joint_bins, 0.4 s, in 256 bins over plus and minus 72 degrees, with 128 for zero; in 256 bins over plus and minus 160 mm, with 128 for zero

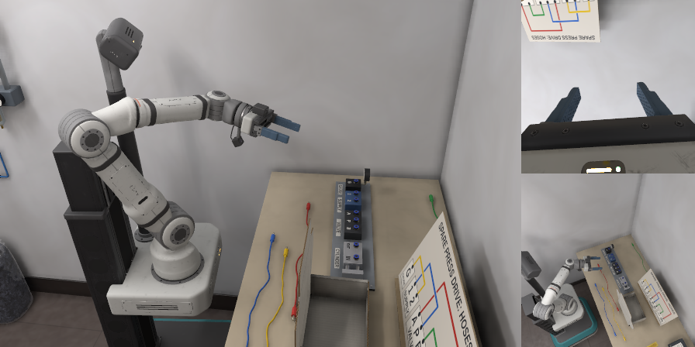R joints -42 -30 133 -83 60 -90, 414 59 362, 92 -33 -21, 31 94 -13, 84. Torso joints 322. Base. Camera 438 -1088 965, -8 84 -54, 100 7 -5

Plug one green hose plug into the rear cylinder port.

140 142 115 143 108 173 63 128 128 128 128
